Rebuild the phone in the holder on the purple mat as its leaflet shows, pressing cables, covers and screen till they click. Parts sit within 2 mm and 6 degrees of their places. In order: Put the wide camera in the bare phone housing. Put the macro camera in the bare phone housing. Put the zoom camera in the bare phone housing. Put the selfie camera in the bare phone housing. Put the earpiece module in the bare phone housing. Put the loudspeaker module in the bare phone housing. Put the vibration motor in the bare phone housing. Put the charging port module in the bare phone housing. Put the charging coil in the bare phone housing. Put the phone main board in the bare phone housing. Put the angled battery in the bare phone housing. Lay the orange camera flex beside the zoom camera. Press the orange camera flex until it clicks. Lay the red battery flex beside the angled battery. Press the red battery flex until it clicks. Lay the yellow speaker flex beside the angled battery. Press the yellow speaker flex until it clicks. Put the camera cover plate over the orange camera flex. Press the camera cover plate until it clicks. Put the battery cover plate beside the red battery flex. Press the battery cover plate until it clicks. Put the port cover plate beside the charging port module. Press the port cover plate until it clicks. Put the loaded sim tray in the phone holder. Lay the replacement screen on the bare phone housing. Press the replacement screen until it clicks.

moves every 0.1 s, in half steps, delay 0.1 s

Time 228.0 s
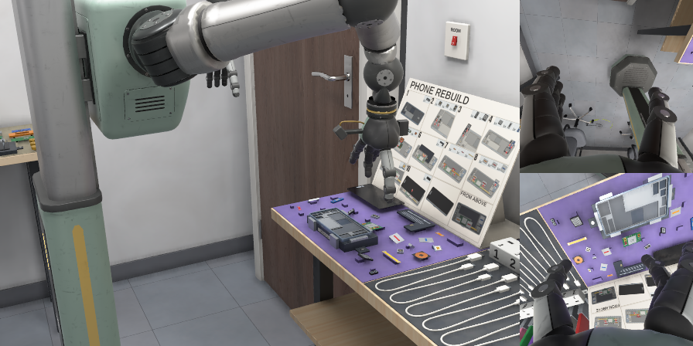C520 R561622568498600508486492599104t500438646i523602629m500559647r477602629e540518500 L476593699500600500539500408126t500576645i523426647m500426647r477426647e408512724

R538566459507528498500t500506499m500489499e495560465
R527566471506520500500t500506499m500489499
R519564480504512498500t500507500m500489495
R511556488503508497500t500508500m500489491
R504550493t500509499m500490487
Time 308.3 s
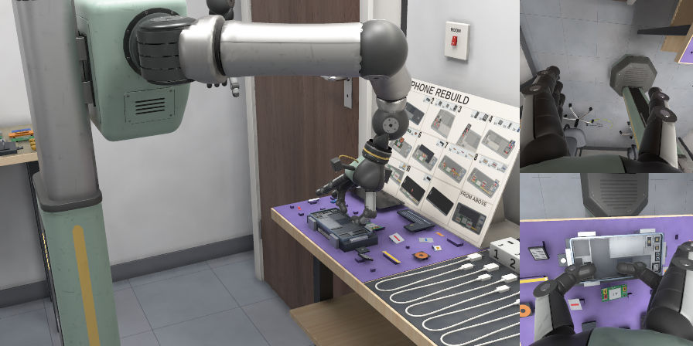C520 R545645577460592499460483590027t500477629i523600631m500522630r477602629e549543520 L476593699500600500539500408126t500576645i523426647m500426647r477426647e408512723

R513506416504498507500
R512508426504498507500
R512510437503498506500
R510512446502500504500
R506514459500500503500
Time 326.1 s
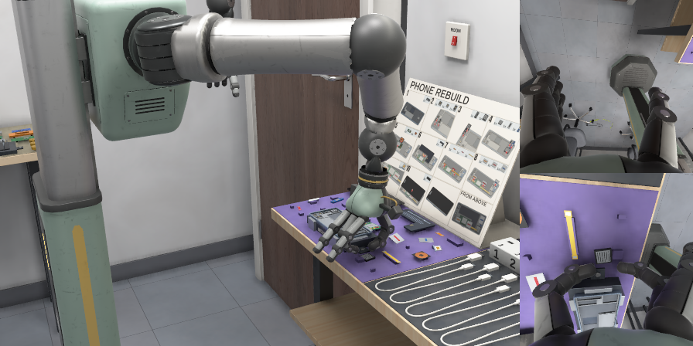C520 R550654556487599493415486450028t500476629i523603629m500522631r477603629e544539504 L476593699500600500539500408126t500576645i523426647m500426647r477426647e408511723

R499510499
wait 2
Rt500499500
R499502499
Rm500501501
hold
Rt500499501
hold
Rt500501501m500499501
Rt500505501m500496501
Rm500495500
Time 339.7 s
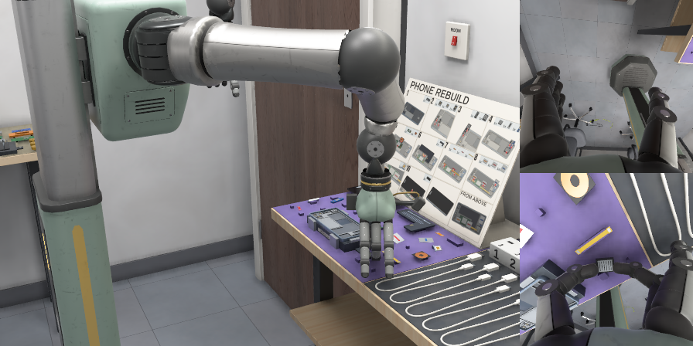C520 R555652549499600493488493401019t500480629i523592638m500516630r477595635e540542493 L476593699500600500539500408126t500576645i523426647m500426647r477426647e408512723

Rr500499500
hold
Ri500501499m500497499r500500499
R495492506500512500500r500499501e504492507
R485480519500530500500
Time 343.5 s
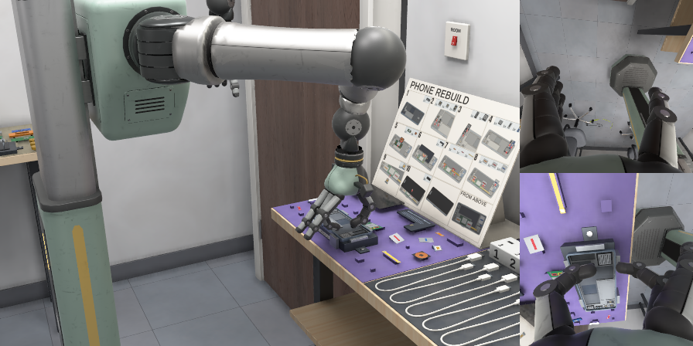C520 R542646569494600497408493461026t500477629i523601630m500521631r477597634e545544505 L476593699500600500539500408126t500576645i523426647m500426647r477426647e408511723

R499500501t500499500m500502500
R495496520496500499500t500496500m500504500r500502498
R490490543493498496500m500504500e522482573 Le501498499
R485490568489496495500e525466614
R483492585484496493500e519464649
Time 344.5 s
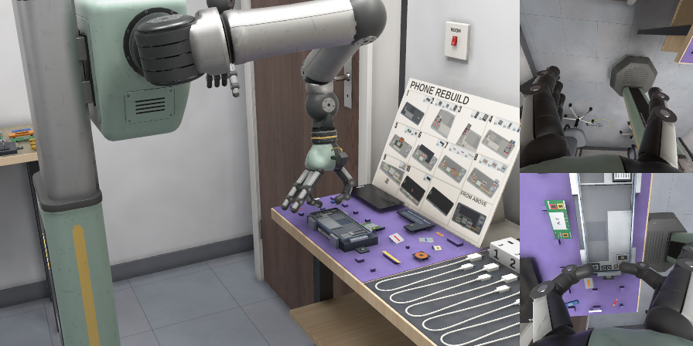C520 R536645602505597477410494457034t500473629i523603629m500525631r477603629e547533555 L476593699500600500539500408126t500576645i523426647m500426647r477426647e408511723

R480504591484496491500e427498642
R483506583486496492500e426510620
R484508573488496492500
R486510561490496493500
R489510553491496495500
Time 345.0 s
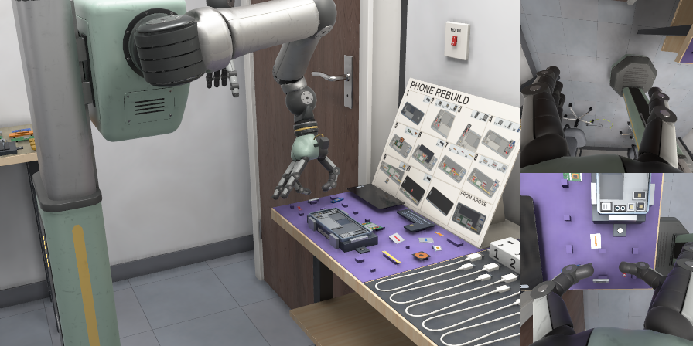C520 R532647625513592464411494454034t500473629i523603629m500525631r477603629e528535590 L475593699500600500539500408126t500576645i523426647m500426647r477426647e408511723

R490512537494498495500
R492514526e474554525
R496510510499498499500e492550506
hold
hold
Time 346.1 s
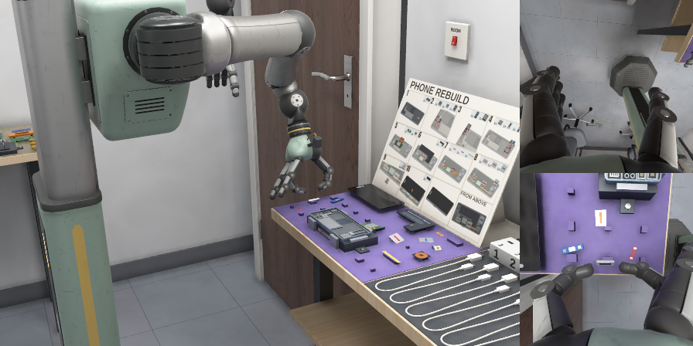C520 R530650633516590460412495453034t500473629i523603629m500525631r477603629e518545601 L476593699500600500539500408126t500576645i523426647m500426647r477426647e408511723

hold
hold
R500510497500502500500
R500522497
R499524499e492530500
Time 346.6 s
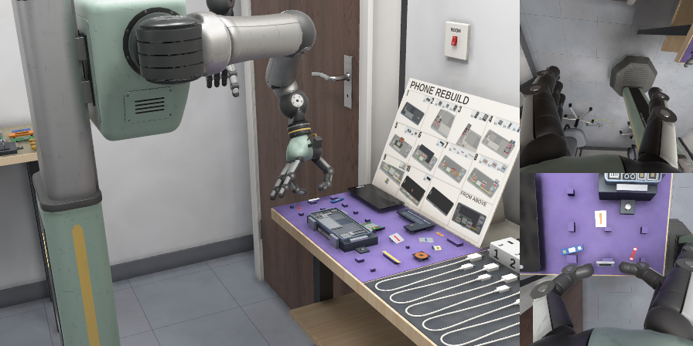C520 R530651632516590459412495453034t500473629i523603629m500525631r477603629e518546601 L475593699500600500539500408126t500576645i523426647m500426647r477426647e408511723

R499516499501502499500
R498508496
hold
hold
Rt500504500m500498500
Rt500507500m500495500
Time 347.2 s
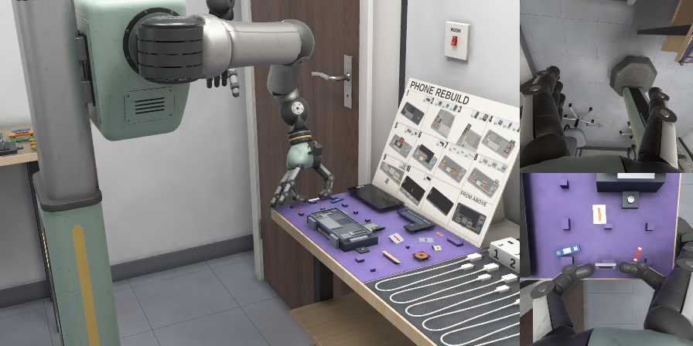C520 R530655633516590460411495455034t500473629i523603629m500525631r477603629e517550601 L476593699500600500539500408126t500576645i523426647m500426647r477426647e408511723

Rt500506500m500495500
Rm500495500
Rt500499500m500499500
Rt500499499i500499501m500497498r500498502
Ri500497503r500495505
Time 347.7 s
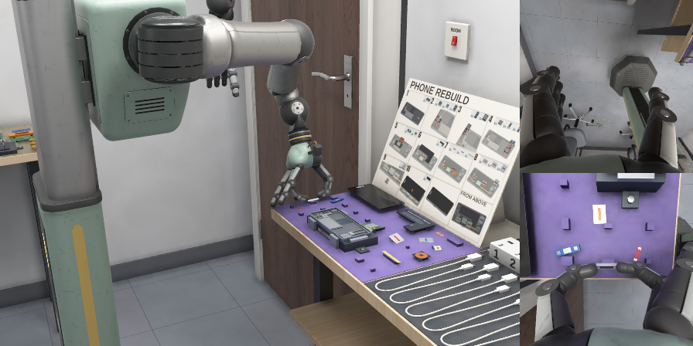C520 R530655633516590460411495455025t500478629i523603629m500521631r477603629e517550601 L476593699500600500539500408126t500576645i523426647m500426647r477426647e408511723

R500496497t500501499i500496504m500496498r500494505
R500490497i500496504m500497500r500496503
R499486499i500496503r500497503
R499484499r500496503
R500482497t500502500i500498501m500497499r500496503
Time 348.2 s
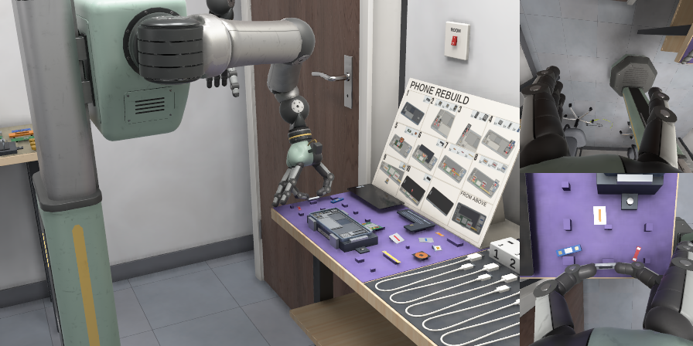C520 R530653633516590460411495454024t500477629i523597634m500519630r477597634e518549601 L476593699500600500539500408126t500576645i523426647m500426647r477426647e408511723

R500480497i500496502e499482501
Ri500495503r500498501
hold
R498498496t500503499m500496499r500498501
hold
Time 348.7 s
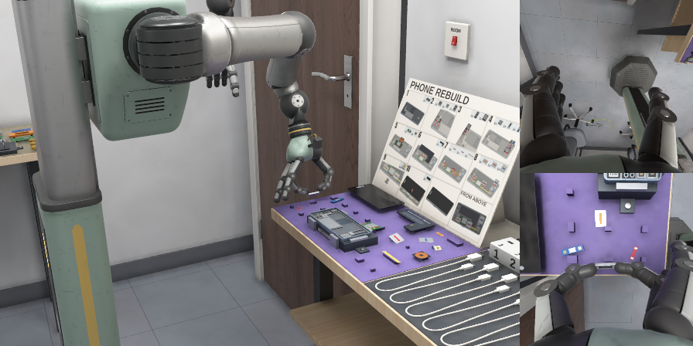C520 R530650633516590460411495454024t500477629i523592637m500519631r477592637e518546600 L475593699500600500539500408126t500576645i523426647m500426647r477426647e408511723

R500494494
R505480486501500501500e512478490
R513464471504500501500e532448475
R531462444509502503500e555428445
R541470418513504507500e574434413
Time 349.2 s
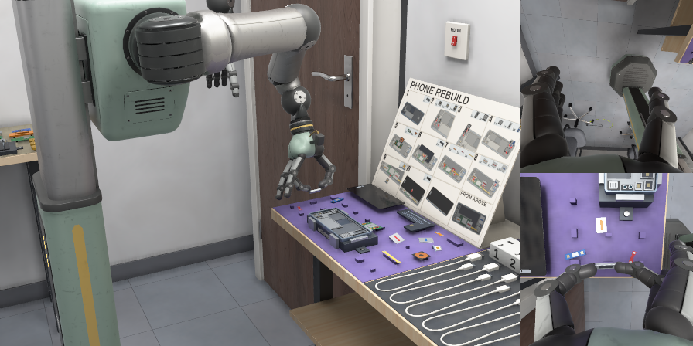C520 R532646630516591461411496454024t500478629i523591638m500519631r477591638e522540597 L475593699500600500539500408126t500576645i523426647m500426647r477426647e408511723

R548480405514504508500e580450389
R551486399516506507500
R549492401516506507500
R548496402516504507500
R551498399516504507500
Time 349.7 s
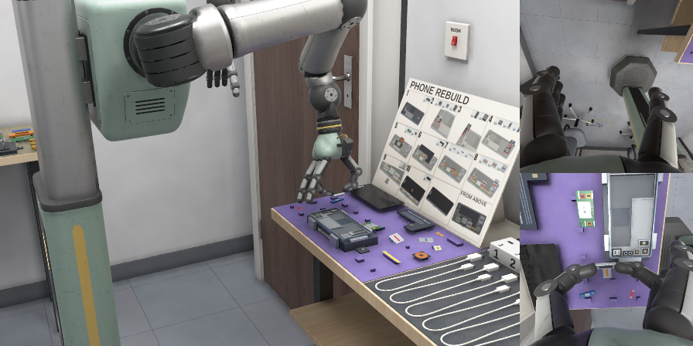C520 R545642606509596473409497458024t500478629i523591638m500519631r477591638e542527567 L476593699500600500539500408126t500576645i523426647m500426647r477426647e408511723

R551500399516504507500
R551502399514504505500e517506365
R551506399514504505500e508526360
R547512404514504505500e497530366
R544516410514504505500e488530387
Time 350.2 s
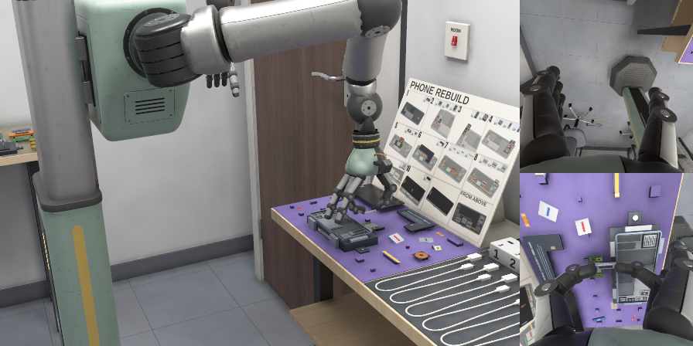C520 R559642579503599487408497461024t500478629i523591638m500519631r477591638e549528529 L476593699500600500539500408126t500576645i523426647m500426647r477426647e408511723

R539520421513504504500e483538399
R533524435511504502500e482538423
R523532450507502501500
R516532468504500501500
R508530483
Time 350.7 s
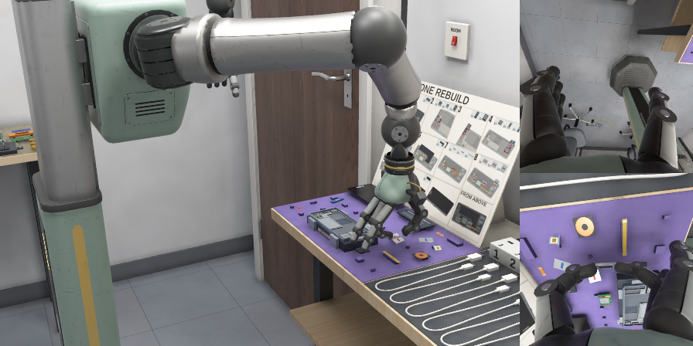C520 R569649560499600499407498463024t500478629i523591638m500519631r477591638e544537504 L476593698500600500539500408126t500576645i523426647m500426647r477426647e408512723

R503524491
R498516496501500499500
R499508499
hold
hold
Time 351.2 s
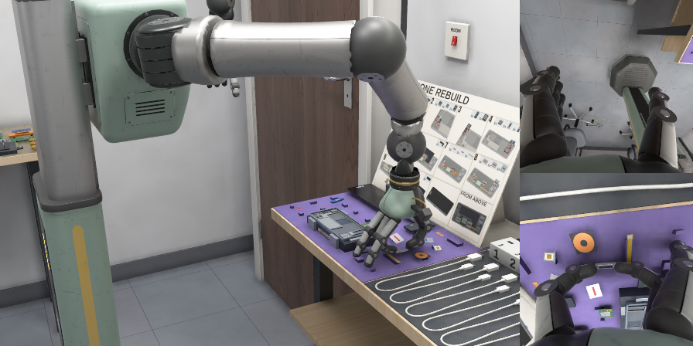C520 R570655558498600500407498463024t500478629i523591638m500519631r477592637e544540503 L476593699500600500539500408126t500576645i523426647m500426647r477426647e408512723

hold
Rt500501500m500498499r500499501
Rt500501500m500499500r500499500
Rt500499500m500501500r500499500
hold
Rt500498500m500502500
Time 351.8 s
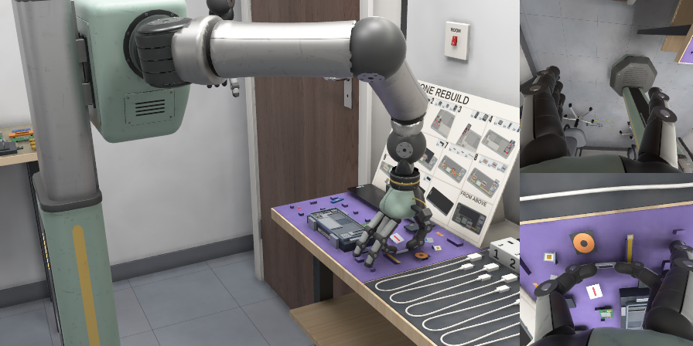C520 R570655558498600500407498463024t500477629i523591638m500519631r477592637e544540504 L476593699500600500539500408126t500576645i523426647m500426647r477426647e408512723

Rt500498500m500502500r500499501
R499500499t500497500m500504500
Rt500498500m500503500r500498502
Rr500499501
Rr500499501
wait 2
R499496499
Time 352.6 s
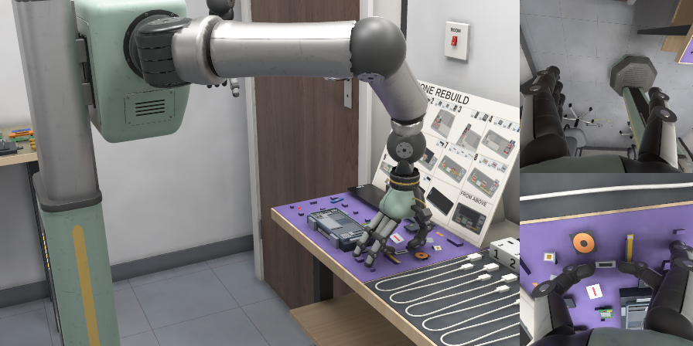C520 R570655558498600500407498463031t500474629i523591638m500523631r477592637e544540504 L476593699500600500539500408126t500576645i523426647m500426647r477426647e408512723

R499492499
R499482499r500499501
R499472499
R499474499i500504498m500501500r500503498
Ri500508495r500507495
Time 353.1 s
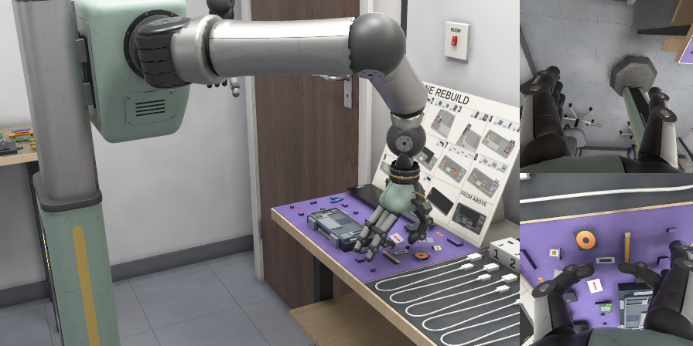C520 R570651558499600500407499463032t500474629i523591638m500523631r477592638e544538502 L476593699500600500539500408126t500576645i523426647m500426647r477426647e408512723

Ri500508494r500509493
Ri500506495m500500499r500507494
Ri500504497r500505496
Rt500501500
hold
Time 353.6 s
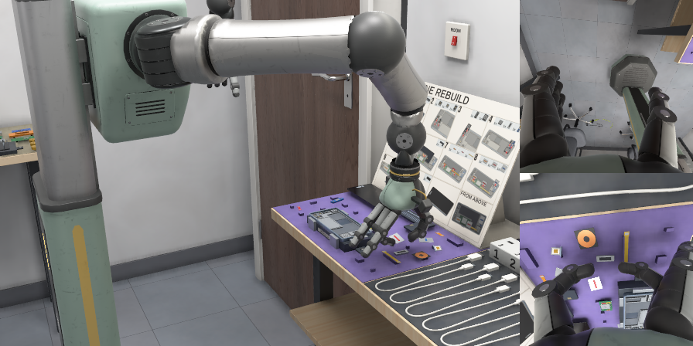C520 R570650558499600500407499463032t500474629i523600631m500524631r477602630e544537502 L476593699500600500539500408126t500576645i523426647m500426647r477426647e408512723

R499498501
hold
hold
hold
R499492499499474501500t500503500m500497500
R499488499499446501500t500505500m500495500
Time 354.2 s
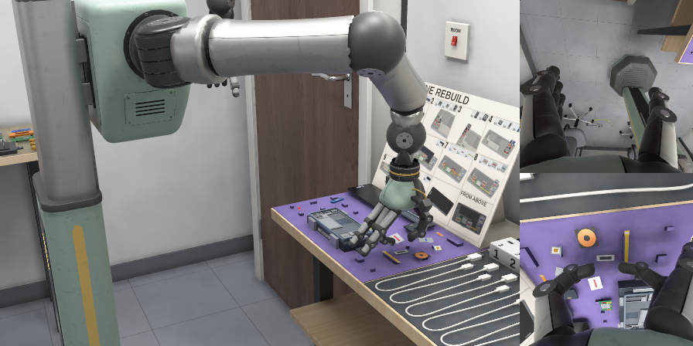C520 R570650558499600500407499463031t500475629i523602629m500524630r477602629e544537502 L476593699500600500539500408126t500576645i523426647m500426647r477426647e408512723

R499488501499432501500e503500506
R497494500499430501500m500495500e503500506
R497498497499430501500t500503499m500496500
R499498499499430501500e505498515
R499498499497430503500t500499500m500499500e505506513
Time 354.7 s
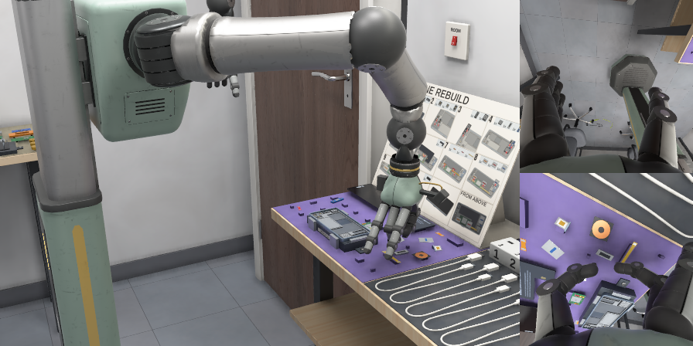C520 R570648558498600498444497417020t500480629i523602629m500517630r477602629e544536504 L476593698500600500539500408126t500576645i523426647m500426647r477426647e408511723

R499502499497430500500t500503498i500498502m500492497r500499501
R499504499497428500500t500500501i500500499m500499500r500500499
R497504500497430500500t500501499m500498499e505500513
R497510500497438500500t500501500i500501499m500503501e503514506
R499514499499448499500m500502501r500502498e501520501
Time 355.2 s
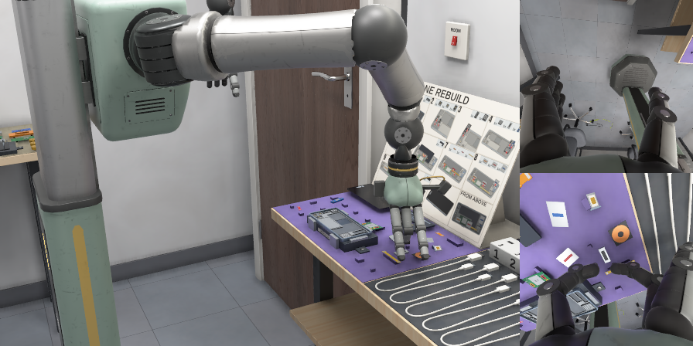C520 R570649558499600494508494401015t500481629i523600631m500513629r477600631e545536506 L476593699500600500539500408126t500576645i523426647m500426647r477426647e408511723

R499508499500468500500i500503498r500502498e500516500
Ri500503497
Ri500502498
Ri500501499r500502498
R499502499
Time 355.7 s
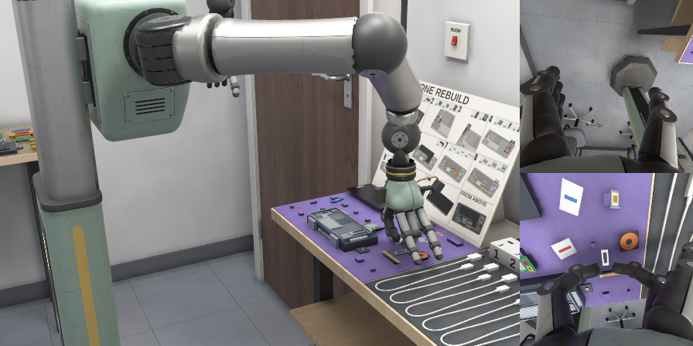C520 R570651558501600493533493406015t500482629i523602629m500515630r477598634e545539506 L476593699500600500539500408126t500576645i523426647m500426647r477426647e408511723

R499512499
R499520499
R499522499
R499516499
R499508499500502497500
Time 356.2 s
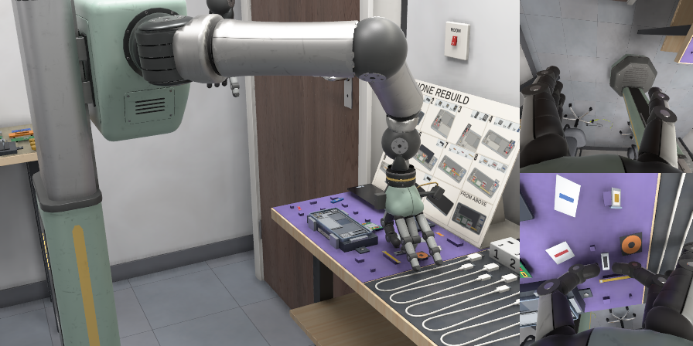C520 R570655558501600493533493406015t500482629i523603629m500515630r477596635e546541507 L476593699500600500539500408126t500576645i523426647m500426647r477426647e408511723

hold
R499498499500500500500
hold
hold
Rt500502500m500499500r500507494
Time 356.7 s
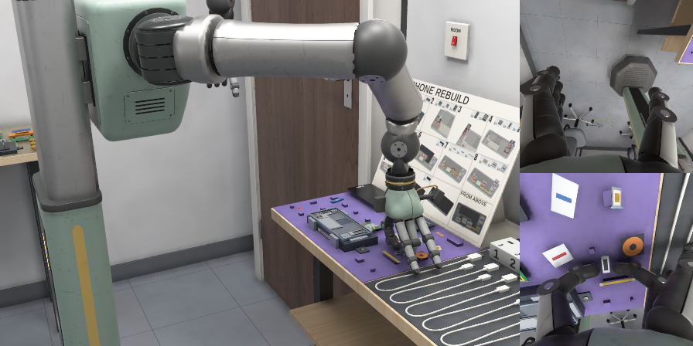C520 R570656558502600493532493406015t500482629i523603629m500515630r477596635e546541507 L476593699500600500539500408126t500576645i523426647m500426647r477426647e408511723

Rt500505500m500495500
hold
Rt500504500m500495500r500503497
Rt500504500m500495500
Rm500495500
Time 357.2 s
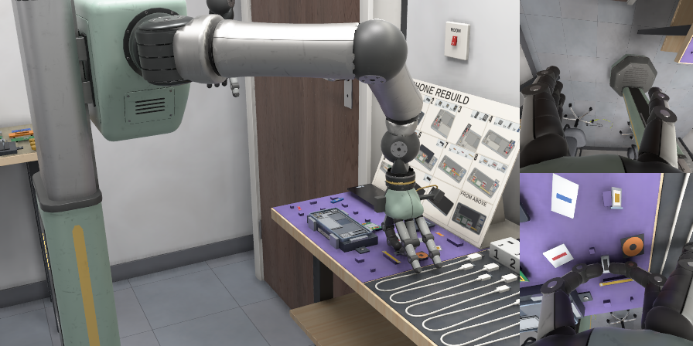C520 R570656558502600493532493406006t500487629i523603629m500510630r477601631e546541507 L476593699500600500539500408126t500576645i523426647m500426647r477426647e408511723

Rt500500499m500498499r500502498
Ri500496504m500497497r500500499
Rt500502499i500494505m500495497r500499501
R499496499t500503499i500494505m500496498r500499501
R499490499i500496503r500499500
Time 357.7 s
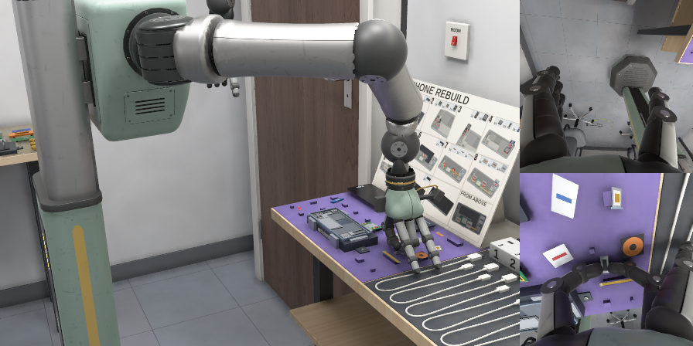C520 R570656558502600493532493406005t500486629i523598633m500509631r477597634e546541507 L476593699500600500539500408126t500576645i523426647m500426647r477426647e408511723

R499486499i500496503r500499501
R497484500
R497482500i500496503r500497502
R499482499r500499501
R499488499
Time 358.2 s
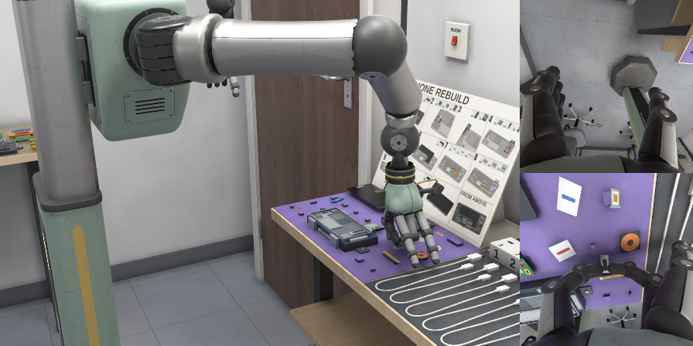C520 R570652558502600493532493406005t500487629i523593637m500509631r477595636e545540506 L476593699500600500539500408126t500576645i523426647m500426647r477426647e408511723

R499494499r500499501
Rr500500499
hold
R497498500
R486486509500498500500
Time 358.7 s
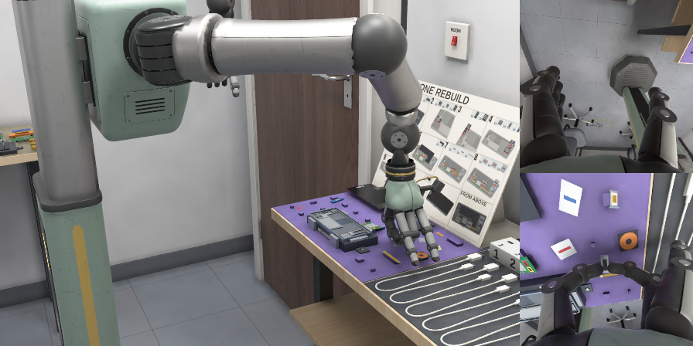C520 R570651558502600493532493406005t500487629i523592638m500509631r477593637e545539506 L476593699500600500539500408126t500576645i523426647m500426647r477426647e408511723

R474474519
R457476534500496500500
R446484543500494500500
R445492544500492500500
R450498541500494500500
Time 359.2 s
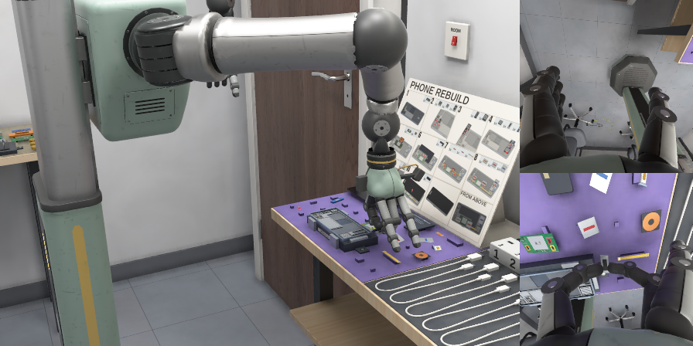C520 R560647566502600493536493407005t500487629i523592638m500509631r477592638e546537508 L476593699500600500539500408126t500576645i523426647m500426647r477426647e408511723

R459504532500496500500
R465506525501496501500
R475508518e505500524
R485510510500498500500e505500518
R493506504
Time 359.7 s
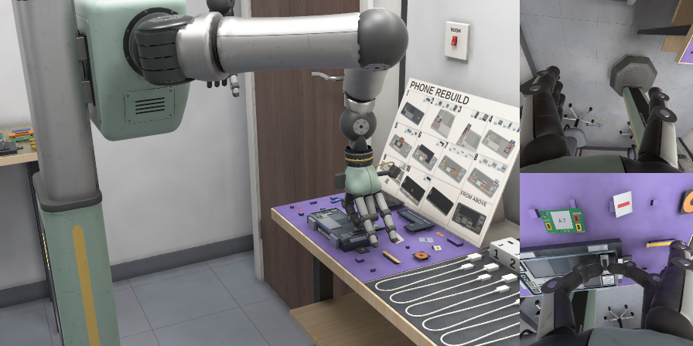C520 R551648574502600493539493408005t500487629i523592638m500509631r477592638e548538515 L476593699500600500539500408126t500576645i523426647m500426647r477426647e408511723

hold
R499498499
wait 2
R499502499
R499504499
R500506497
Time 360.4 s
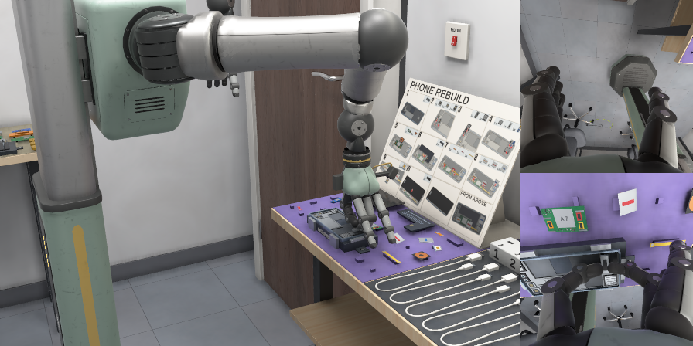C520 R550649574502600493540493408005t500487629i523592638m500509631r477592638e548538517 L476593699500600500539500408126t500576645i523426647m500426647r477426647e408511723

R500504497
hold
hold
Rt500502499m500497499r500504497
Rt500501500m500499500r500501499
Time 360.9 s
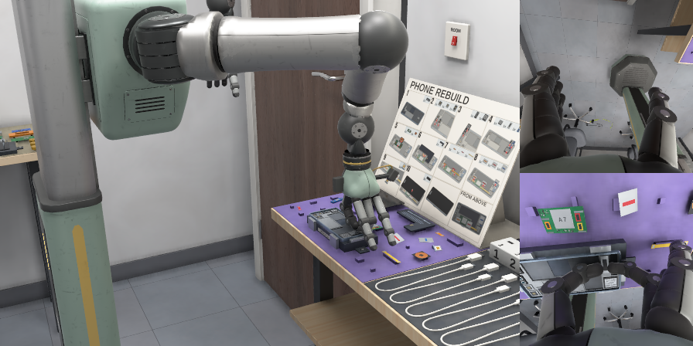C520 R550650574502600493540493408005t500487629i523592638m500509631r477592638e548539517 L476593699500600500539500408126t500576645i523426647m500426647r477426647e408511723

Rt500499500m500501500r500501500
R499498499
R499494499t500498500m500502500r500501499
R499488499t500497500i500505496m500505500r500506496
R499484499t500498500i500508494r500508494
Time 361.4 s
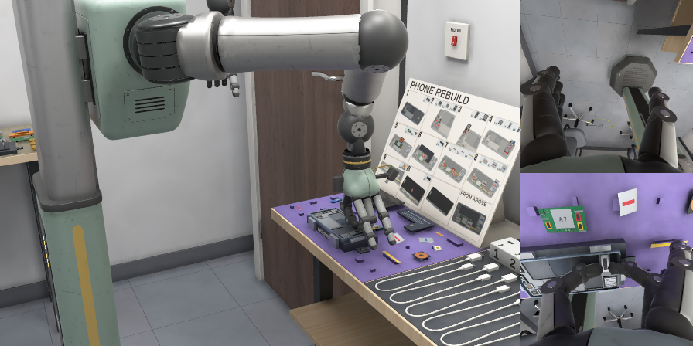C520 R550649574502600493540493408008t500485629i523592638m500511631r477592638e548539517 L476593699500600500539500408126t500576645i523426647m500426647r477426647e408511723

R499482499i500508494r500508493
R499488499i500506495m500501500r500506495
R499494499
Rr500504496
Ri500503497
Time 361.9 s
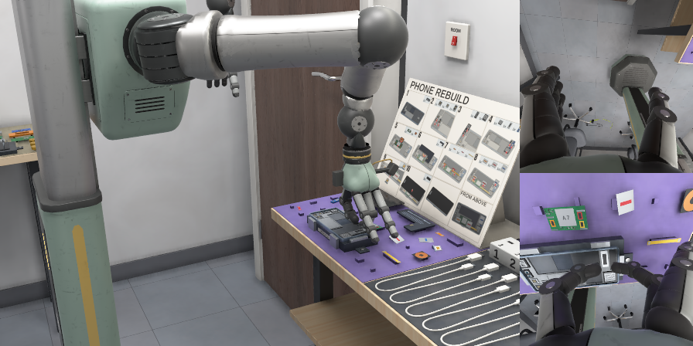C520 R550647574502600493540493408013t500484629i523600632m500514631r477600631e548537516 L476593699500600500539500408126t500576645i523426647m500426647r477426647e408511723

R499498501t500499500m500501500r500502498
R496496521500498500500
R493492545500494500500r500503498
R488492571500490500500r500504496
R484496590500488500500r500502498
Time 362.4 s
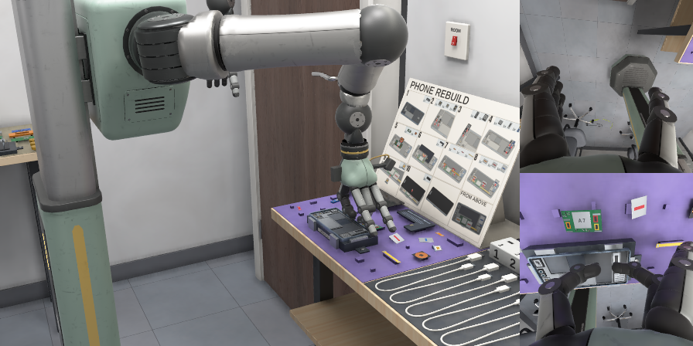C520 R549646581502600493542493410014t500483629i523600632m500515631r477601631e549537521 L476593698500600500539500408126t500576645i523426647m500426647r477426647e408511723

R485498598500488500500
R485500601500486500500
R485502601501486499500
R485504598501488499500
R486506591500488500500
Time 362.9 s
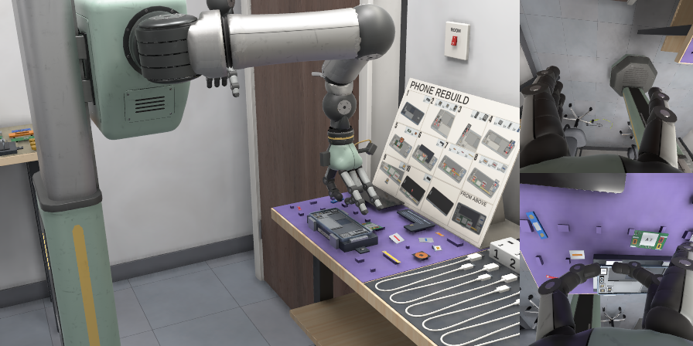C520 R546646608503600493553493416014t500483629i523600632m500515631r477602629e549539546 L476593699500600500539500408126t500576645i523426647m500426647r477426647e408511723

R488508580500490500500e479504584
R491510568501492499500e477506571
R492510555501492499500
R494514538503494500500
R494518524503496500500
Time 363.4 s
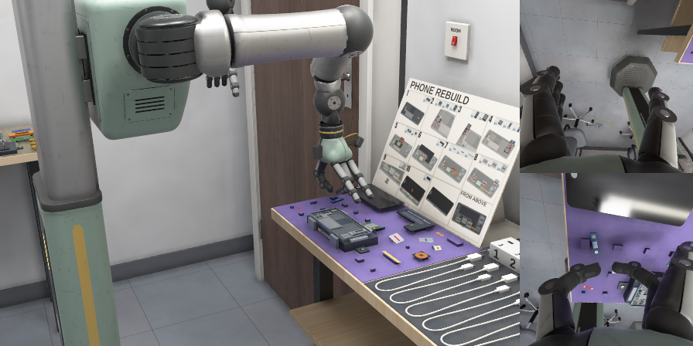C520 R543649628504600493560493421014t500483629i523600632m500515631r477602629e543541567 L476593699500600500539500408126t500576645i523426647m500426647r477426647e408511723

R498510511
hold
hold
R500498497500500500500
hold
hold
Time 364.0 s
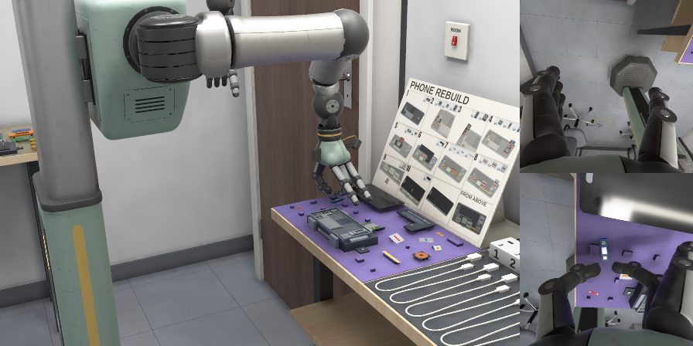C520 R543651631504600494561493421014t500483629i523600632m500515631r477602629e541543571 L476593699500600500539500408126t500576645i523426647m500426647r477426647e408511723

hold
hold
R498498496
hold
hold
R500498497
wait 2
R499510499
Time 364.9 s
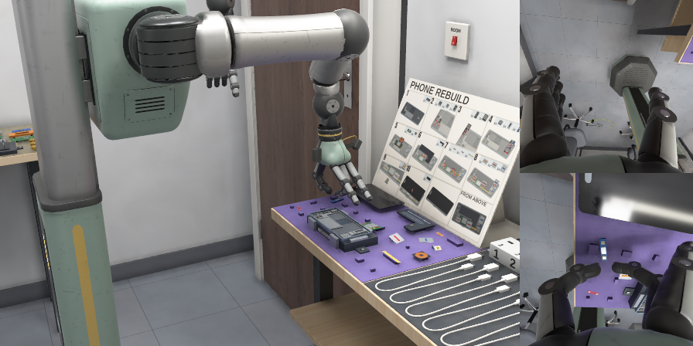C520 R543651631504600494561493421014t500483629i523600632m500515631r477602629e541543571 L476593699500600500539500408126t500576645i523426647m500426647r477426647e408511723

R499522499
R497524497500502500500
R497516497
R500508497
hold
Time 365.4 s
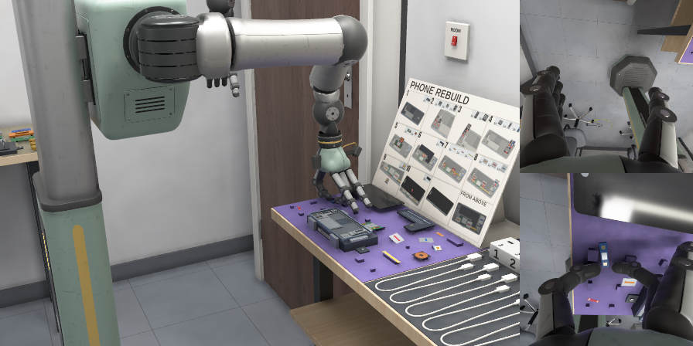C520 R543656631503600494561493421014t500483629i523600632m500515631r477602629e541546571 L476593699500600500539500408126t500576645i523426647m500426647r477426647e408511723

hold
R499498499t500502500i500503497m500498500
Rt500505500m500495500
Rm500495500
Rt500505500i500503497m500494500
Rt500504500m500494500
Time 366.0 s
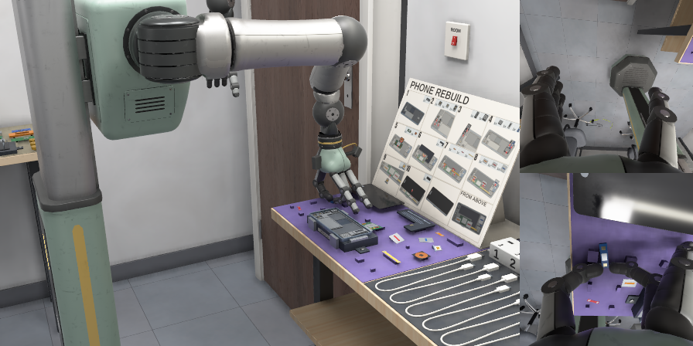C520 R543656631504600494561493421006t500487629i523600632m500511631r477602629e541546572 L476593699500600500539500408126t500576645i523426647m500426647r477426647e408511723

Rt500504500i500503497m500494500
Rt500501498i500502498m500496497r500499501
Ri500500499r500495504
Ri500499501r500494505
R500496497r500494505
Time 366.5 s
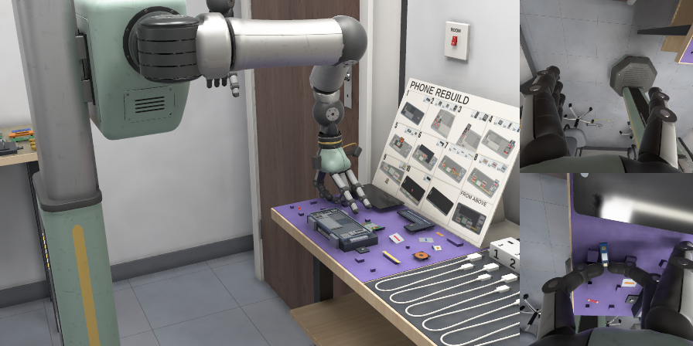C520 R543656631504600494561493421004t500487629i523597634m500509631r477599632e541546572 L476593699500600500539500408126t500576645i523426647m500426647r477426647e408511723

R498490496i500500499m500497498r500494505
R500486497
R499482499i500499501r500498501
R499480499i500495503
R500482497
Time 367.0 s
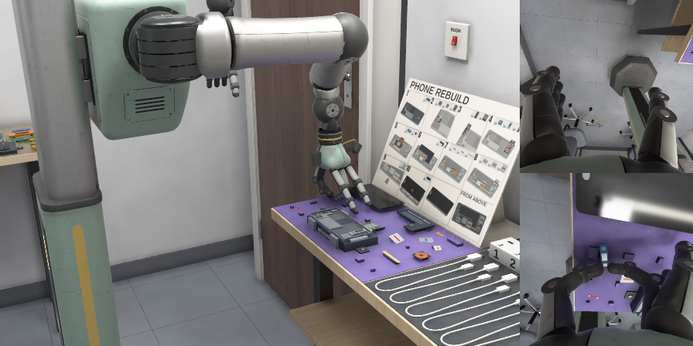C520 R543653631504600494561493421004t500487629i523596634m500509631r477593637e541545571 L476593699500600500539500408126t500576645i523426647m500426647r477426647e408511723

R500488497i500497502r500498501
Ri500499501
hold
hold
R499486480500502500500
R500474459500504500500
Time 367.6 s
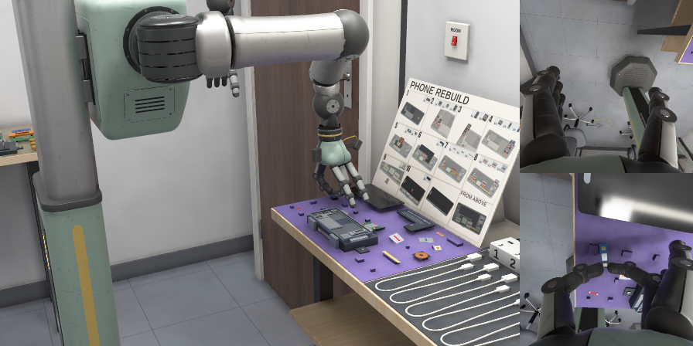C520 R543651631504600494561493421004t500487629i523591638m500509631r477591638e541543571 L476593699500600500539500408126t500576645i523426647m500426647r477426647e408511723

R505474433500506500500
R507480413500510500500
R507486399500512500500
R507490397500512500500
R507494394500512500500
